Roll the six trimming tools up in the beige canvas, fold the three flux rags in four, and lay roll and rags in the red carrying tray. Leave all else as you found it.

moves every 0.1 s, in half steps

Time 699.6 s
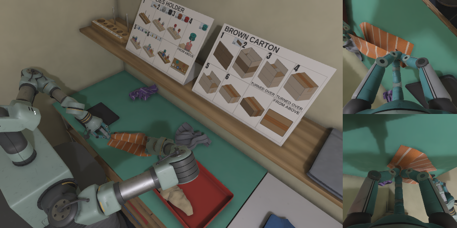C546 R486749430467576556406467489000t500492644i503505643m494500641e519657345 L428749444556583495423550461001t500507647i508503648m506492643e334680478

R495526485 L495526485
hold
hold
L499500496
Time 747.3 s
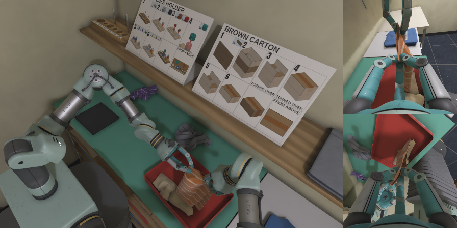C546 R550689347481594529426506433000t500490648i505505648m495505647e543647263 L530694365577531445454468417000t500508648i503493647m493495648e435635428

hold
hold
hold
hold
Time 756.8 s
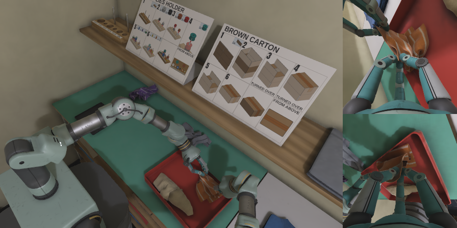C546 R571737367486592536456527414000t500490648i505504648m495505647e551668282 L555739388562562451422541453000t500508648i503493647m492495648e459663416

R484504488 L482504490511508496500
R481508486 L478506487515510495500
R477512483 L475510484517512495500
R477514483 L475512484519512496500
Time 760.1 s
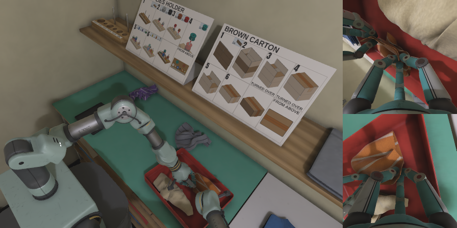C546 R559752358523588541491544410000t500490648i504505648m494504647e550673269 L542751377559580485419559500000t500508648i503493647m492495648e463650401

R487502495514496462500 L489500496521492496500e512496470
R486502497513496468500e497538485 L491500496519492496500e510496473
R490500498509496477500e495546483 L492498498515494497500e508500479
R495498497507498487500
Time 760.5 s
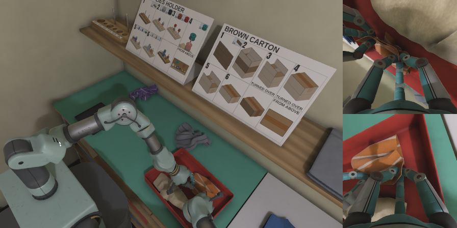C546 R557753357536581547501550413000t500490648i504505648m494504647e549678267 L541751377561579494421561503000t500508648i503493647m492495648e465649398

hold
hold
L496498501502498500500
hold
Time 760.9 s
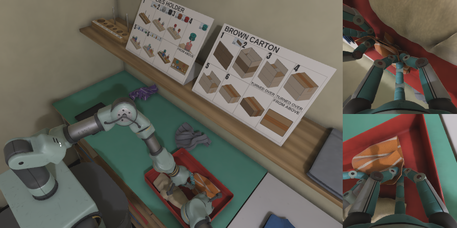C546 R557753357539578549503552414000t500490648i504505648m494504647e549681265 L541751377561579497421561504000t500508648i503493647m492495648e465649397

hold
hold
hold
R498496498m532481470 L496494501t500471480i469522470
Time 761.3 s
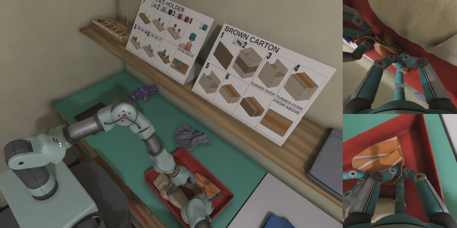C546 R557753357539578549503552414000t500490648i504505648m494504647e549681265 L541752377561579497421561504000t500508648i503493647m492495648e465649397

R498494498t500525484i473482476m526484477 Lt500476485i475519477m529517476e499502504
R498490498t500507494i493494492m507495492 L496490501t500494494i494507492m510506491
R498488498t500491498i511504498m490505499 L496490501t500511499i512497499m492496498
Rt500489499i515506499m487507500 Lt500514499i516495500m489494499
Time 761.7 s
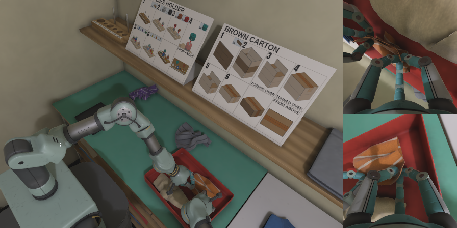C546 R557752357539578549503552414007t500486646i508506645m491506645e549680265 L541751377561579498421561504007t500513646i507493645m490494646e465649397

Rt500489499i516507500m486508501 Lt500514500i518495501m487493500
Rt500495500i508504501m493504501 Lt500506500i509497501m493496500
Rt500499500i502501501m498501500 Lt500501500i502499500m498499500
Lt500498500
Rm501499500
Rt500501500
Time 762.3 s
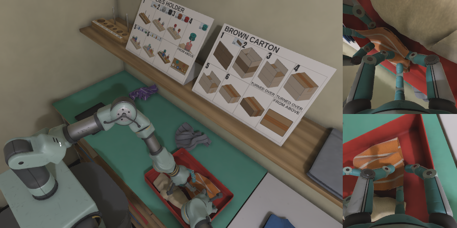C546 R557752357539578549503552414027t500479646i519510647m481511646e549680265 L541750377561579498421561504026t500521646i518489646m481489646e464648397

hold
hold
R495494497 L494494499e498506510
R491492494 L492492498
R488488489 L488488498
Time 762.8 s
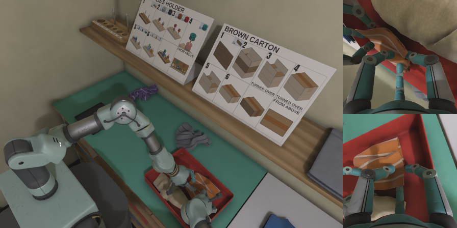C546 R557751357539578549503552414026t500479646i518510647m482510646e549680264 L540750377561579498421561504026t500521646i518489646m481489646e464649398

R486484487 L486486497e492500517
R487480485 L484482499
R487478485 L482480498
R486478489 L482478500e488492518
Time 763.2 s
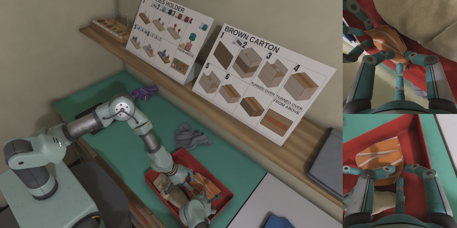C546 R555749355539578549503552414026t500479646i518510647m482510646e548679262 L539748376561579498421561504026t500521646i518489646m482489646e462648401

R488476491 L483476503e488492520
R493474492 L483476505
R495472495t500499500i501501500m499501500 L484474507t500501500i501500500
R496472497500502502500 L484474509498498500500e483488521
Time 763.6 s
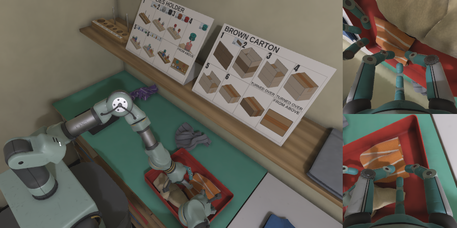C546 R554745353539578549503552414027t500479646i519511647m481511646e548677260 L536744377561579498421561504027t500521646i519489646m482489646e460645404

R496472499499502504500t500498500 L484472509494494501500t500502500m499500500e483490521
R498468500498504508500 L483470513491490502500e481488525
R500468500500506512500i501501500m499501500 L483468513487488503500i501499500m498499500e481486521
R502466498499508514500t500499500 L481466514485484505500t500501500e475486530
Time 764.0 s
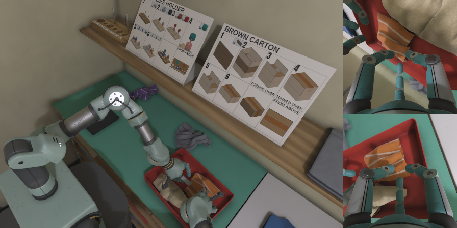C546 R554740353536580547498551414030t500477646i520512647m480512647e547675259 L534739379560580497420560496029t500523646i520489646m480489646e457643408

R500464498498510518500t500499500i501501500m498501500 L481464514480482506500t500501500i502499500e474494535
R500462500498510520500 L478462516478478508500e469494541
R500460500499512524500t500498500i501501500 L478460516476474509500t500501500m499499500e469498542
R502458500499512526500t500499500 L476460517473472511500t500501500e467496540
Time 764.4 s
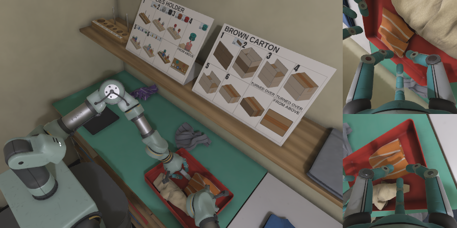C546 R555735353529585545487550414033t500475646i521512647m479512647e547672258 L531734382557582494419554479032t500524646i521488646m479488646e452641415

R502456498498514528500t500499500i502501500m499501500 L476458519471470510500t500502500i501499500m498499500e466492536
R502454498498514530500t500499500 L475458521469468510500
R500456498498514530500 L475456521469468510500
R500460500498514528500m499500500 L478462518471470510500
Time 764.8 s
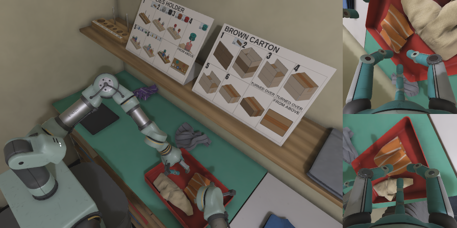C546 R555729352518589542472546415035t500474646i522513647m478513647e546669258 L527727385553584490422544456035t500526646i522487646m478487646e446639421

R500468500499510522500 L481468514478476508500
R498478500 L486478509485484505500
R498488500501504506500 L491488504
hold
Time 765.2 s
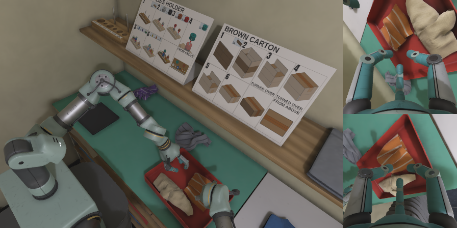C546 R555726352513590541466543417036t500474646i522513647m477513647e546668258 L526724387551585487425538446035t500526646i522487646m478487646e442638424

hold
hold
R496496499 L493498503496494501500
R496494501 L488496508491486502500
R493492503 L483496513483474503500
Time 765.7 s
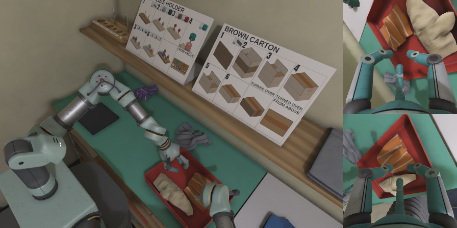C546 R555725352513590541465543417036t500474646i522513647m477513647e546668258 L525724387551585487426536443035t500526646i522487646m478487646e441639425

R493492505 L478496518479466502500
R492492507500502500500 L475496521477462501500
R490492508 L475496523477460501500
R489492512502502500500 L476496526477460501500
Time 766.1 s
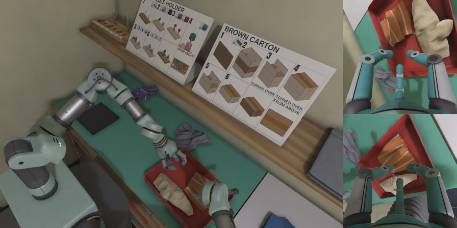C546 R554725353513590541464543417036t500474646i522513647m477513647e547668259 L522724390553584488439527426035t500526646i522487646m478487646e438639428

R487492514 L476496526478462499500
R487492516 L476496528480464500500
R484494517502502500500 L475496530482464498500
R484494519 L477496532484466499500
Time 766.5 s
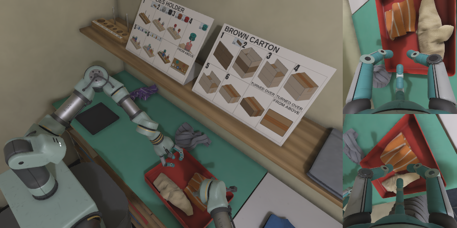C546 R553724356513590542464544418036t500474646i522513647m477513647e547667261 L519723395555583489456517412035t500526646i522487646m478487646e433640433

R484494519502502498500 L479496532486466499500
R483494521502500498500 L479496532486468497500
R481496523504500499500 L479496532488470498500
R481496525 L479498534488472498500
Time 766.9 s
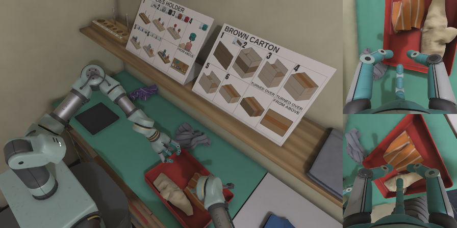C546 R551723359513589543464545419036t500474646i522513647m477513647e548667264 L516723400557582493473510404035t500526646i522487646m478487646e428642437

R478496526 L480498537490474498500
R478494528502500498500e508490532 L480498537492474498500
R478496528504500499500 L480498537493476496500
R478496528 L482498539495478497500
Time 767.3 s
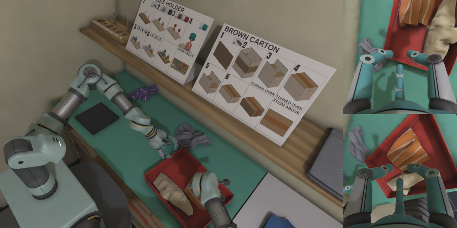C546 R548723364514588545464547419036t500474646i522513647m477513647e549666268 L513723406559581497488505401035t500526646i522487646m478487646e424644440

R477498530504500499500 L482498539495480497500
R477496532 L481498541494484499500e475506513
R477496532504500499500 L481498541496484499500
R477496532 L481498543496488497500
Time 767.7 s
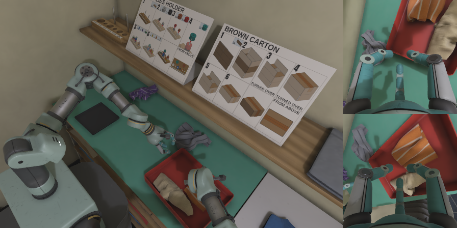C546 R544723369514587547464548420036t500474646i522513647m477513647e550666273 L511723413560580501498502400035t500526646i522487646m478487646e420645443

R477496534504500499500 L483498543498488498500
R477496534504500499500 L483498543498492498500
R476498536504500499500 L483498543
R476498536504500499500 L482498545500496500500
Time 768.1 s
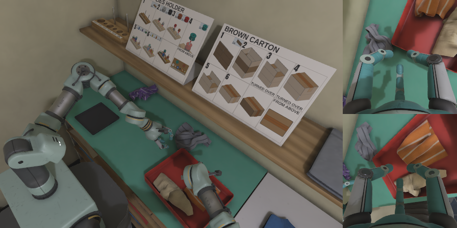C546 R541723375515586549464550421036t500474646i522513647m477513647e551666278 L509723420561579503503501400035t500526646i522487646m478487646e415646445

R476498538505500497500 L484500548
R477500542507500497500e503500546 L487502550502498498500
R476502548507498497500e502498551 L489506553507500497500
R476504554509496496500 L490510557509500496500
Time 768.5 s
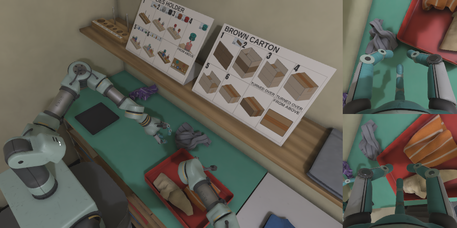C546 R538723381515585551465553423036t500474646i522513647m477513647e551666285 L507724429561579505504502400035t500526646i522487646m478487646e410647447

R477504561509496496500 L493514562511500496500
R478508565509496494500 L496518567515500495500
R477510571511494494500 L500522569517500495500
R476512575512494492500 L501524572520500494500e500526508
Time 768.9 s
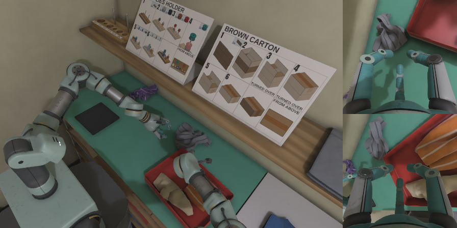C546 R535725392516581556468558425036t500474646i522513647m477513647e551667295 L506727439563577510504510401035t500526646i522487646m478487646e408650449

R475512579514492493500 L503526574522500494500e498530510
R475514581514492493500 L502528576522500492500e495550515
R475516583514492491500 L504530578524500493500e494562517
R474516585514492491500 L506532581526500491500
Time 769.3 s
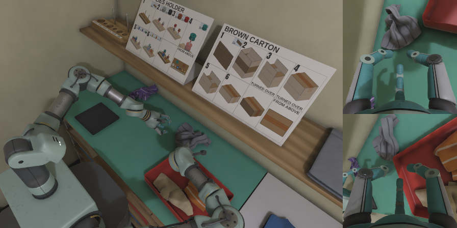C546 R531727405517576562474564428036t500474646i522513647m477513647e550671306 L508732452566573519505521402035t500526646i522487646m478487646e406656451

R474516586514492491500 L506532579528502494500
R478514575512492492500 L506526569524502493500
R484510558509494494500 L505518554520500494500
R489504534 L501510533513500497500
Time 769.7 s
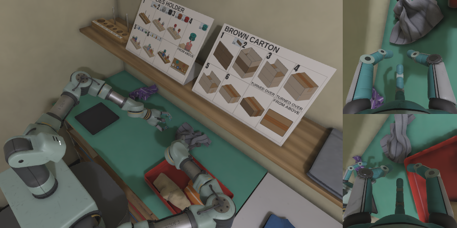C546 R528730419518571568480570431036t500474646i522513647m477513647e548676316 L509736465569567528505534406035t500526646i522487646m478487646e406664453

R495500515504498499500
hold
hold
hold
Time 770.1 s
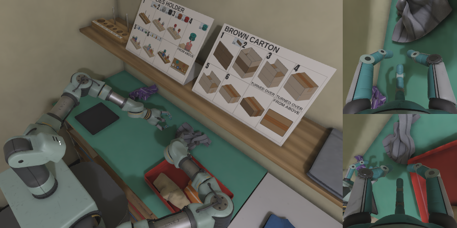C546 R527730421518570569481571432036t500474646i522513647m477513647e548677318 L509737467569566530505537407035t500526646i522487646m478487646e405666453

hold
hold
L501498496
R501496496 L503498495
hold
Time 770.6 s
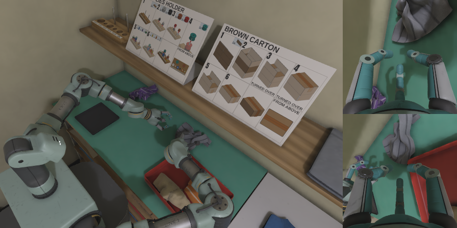C546 R527730421518570569481571432036t500474646i522513647m477513647e548677318 L509737467569566530505537407035t500526646i522487646m478487646e406666453

L501496494
L499496496
hold
hold
R497498493500498500500t500499500 L503500496495494503500
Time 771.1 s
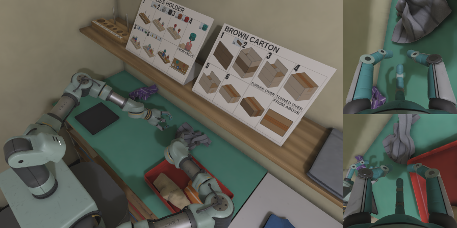C546 R528730421518570569481571432036t500474646i522513647m477513647e548677317 L510737466569566530505537407035t500526646i522487646m478487646e406666453

R497498487502496502500t500498500i502501500m499501500 L511502494490490510500m501500500
R494498478501494504500 L520506490484482517500t500496499i496503499m505503499
R492498472503492507500t500498500i502501500m498501500 L527508487479476522500t500500501i501500500m500500501e578478471
R490498467502492509500m498501500 L530510484478474526500t500497499i496503499m504502499e582488468
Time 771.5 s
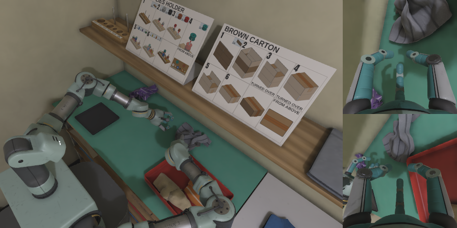C546 R527730418514570570482571432039t500472646i524514647m476514647e549677314 L512739466561573530510530405031t500524646i520488646m480488646e413662451

R489498467504490509500t500498500i502501500m498501500 L530512484476474526500t500500501i500500501m501500500e580506470
R487500467504490511500 L530512484476476526500i500500501m499500500
R486500469504490511500t500498500i502501500m498501500e507508465 L528514485479476524500t500499500i500500501m499500500
R486498469504492511500e507504465 L525514487481480521500t500500499i501500500
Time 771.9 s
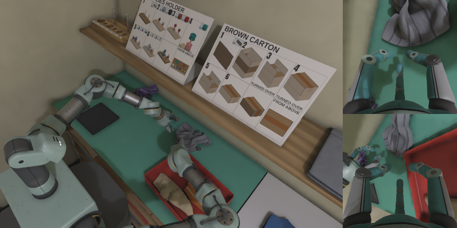C546 R525731413507569572481572433044t500470646i526515647m474515647e550679308 L517742463545585528520520404031t500524647i520488647m480488646e425662446

R486498470503492513500t500498500i502501500m498501500 L523514486482482519500i500500499
R484500468503492513500 L520514490485484515500i500499500
R481500472505492513500t500498500i502501500m498501500 L519514490487488512500i500499500
R481498472505492513500 L514514493492492509500t500500501
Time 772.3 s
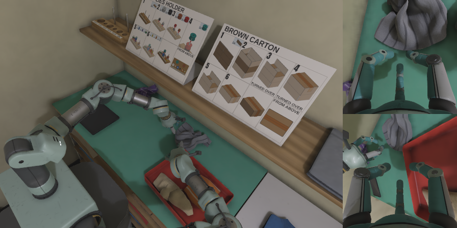C546 R523731409499568574479572434048t500468646i528516647m473516647e551680301 L521744462535591523528514405031t500524646i520488646m480489646e434665441

R479500473505494515500t500498500i502501500m498501500 L512514492495494505500
R479500473505494515500 L509514494i500501500
R479500473505494515500t500498500i502501500m498501500 L509514496
R479502475505494517500 L509514496
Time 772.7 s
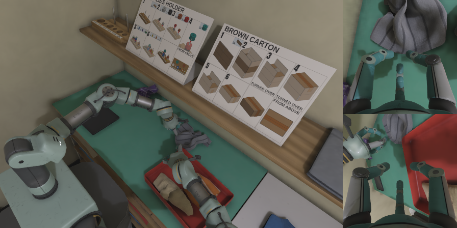C546 R519731404490565575476572435052t500466646i530517647m471517647e552683295 L523747461532592522530512405031t500524647i520488646m480489646e438668439

R479502475507494518500t500498500i502501500m498501500 L507514495
R479502475506494520500t500498500 L507514497
R477502473506494520500t500498500i502501500m498501500 L505514497
R477502473508494522500 L505514497
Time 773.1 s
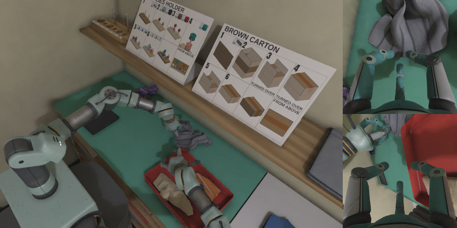C546 R516731400481561577470571437057t500464646i531518647m469518647e552686290 L524750460532592522530512405031t500524647i520489646m480489646e440671437

R477502475508496522500t500498500 L502514498
R482502478506496520500t500499500 L500512498
R485500483505498515500 L500508500
L498504500
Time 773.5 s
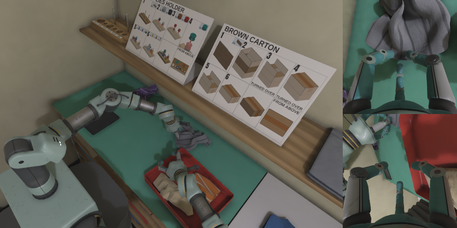C546 R513732397473555579463570438059t500462647i532519647m468518647e551689284 L525753460532592522530513405031t500524647i520489646m480489646e441673437

hold
R494498499
hold
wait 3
R494498499 L496496501
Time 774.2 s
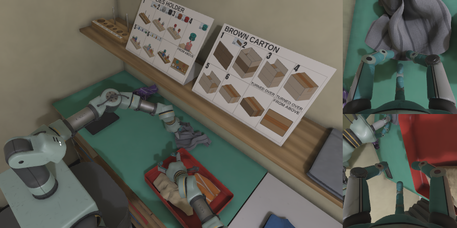C546 R513732396472554579462570439059t500462647i532519647m468518647e551689283 L525753460532592522530513405031t500524647i520489646m480489646e441673437

R492498500 L494496501
hold
R494498501
hold
L496496499
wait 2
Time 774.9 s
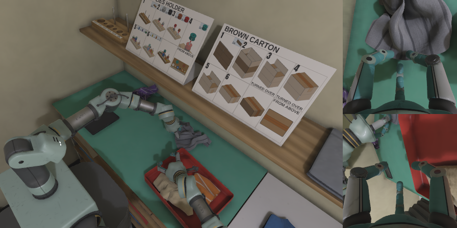C546 R512732396472554579462570439059t500462647i532519647m468518647e551689284 L525753460532592522530513405031t500524647i520489646m480489646e440673437

L496500499
L496504501
L498508502
L497512504
L498514502
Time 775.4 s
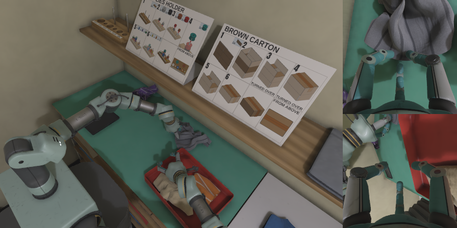C546 R512732396472554579462570439059t500462647i532519647m468518647e551689284 L525754461532592522530513405031t500524647i520489646m480489646e441674437

L495514503
L496512501
L496510501
hold
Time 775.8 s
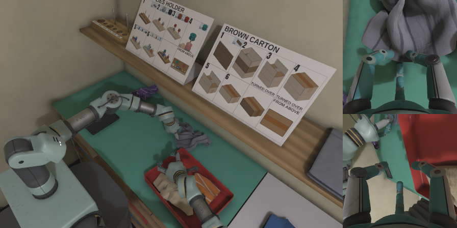C546 R512732396472554579462570439059t500462647i532519647m468518647e551689284 L525757461532592522530513405031t500524647i520489646m480489646e441676437

hold
hold
Lt500495499i497502500m503501500
Lt500494499i496502500
Lt500495500i496502500m503502501
